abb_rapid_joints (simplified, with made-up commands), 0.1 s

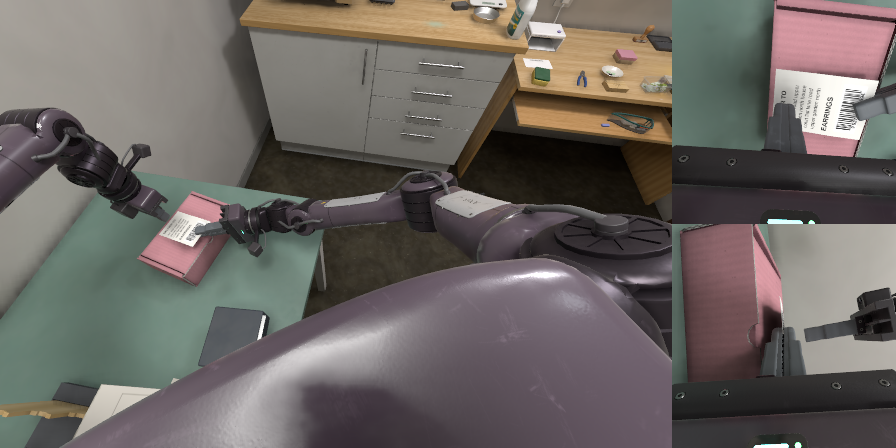R joints 47 18 -91 62 9 29 -34, 551 136 912, 30 95 -11, 9 9 99, 0. L joints 80 28 -89 58 -76 -4 71, 615 205 942, 7 -8 -100, -73 -68 0, 0. Torso joints 821. Base. Head -26 60. Camera 117 -27 1514, 44 -22 -87, -43 -90 0
T_ROB_R: MoveAbsJ [46.5,17.7,-90.7,61.5,8.9,28.9,-33.9], v10, fine, tool0;
T_ROB_R: g_MoveTo 0.1;
T_ROB_L: MoveAbsJ [79.5,28.4,-89.5,57.6,-75.7,-3.5,71.1], v10, fine, tool0;
T_ROB_L: g_MoveTo 0.0;
Set_torso [820.6];
Set_base [0.0,0.0,0.0];
Set_head [-25.8,60.2];

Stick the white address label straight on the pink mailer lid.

T_ROB_R: MoveAbsJ [46.5,17.8,-90.7,61.8,9.0,28.7,-34.0], v20, fine, tool0;
T_ROB_R: g_MoveTo 0.0;
T_ROB_L: MoveAbsJ [78.2,24.4,-90.9,51.9,-74.3,-3.6,69.5], v300, fine, tool0;
Set_base [0.1,-0.1,0.0];
